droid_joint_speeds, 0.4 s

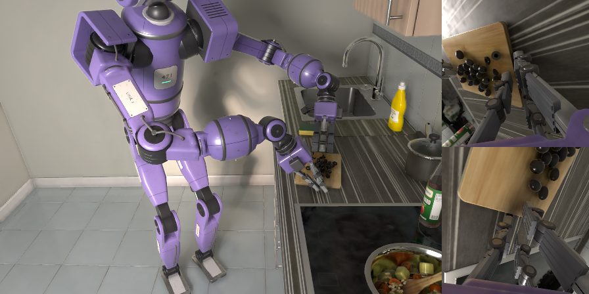R joints 83 16 -66 81 -138 57 -66, 571 274 21, 30 49 -81, 43 69 58, 11. L joints -8 61 22 104 94 -59 32, 409 450 23, 39 -42 -82, -56 59 -57, 11. Torso joints 426. Camera 1236 -402 670, -78 40 -48, 49 87 -8

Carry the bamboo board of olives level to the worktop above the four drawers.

[0.06, 0.13, 0.06, 0.16, 0.10, 0.10, -0.01, 0.60, -0.18, 0.03, 0.23, 0.11, 0.10, -0.08, 0.01, 0.60, 0.000]
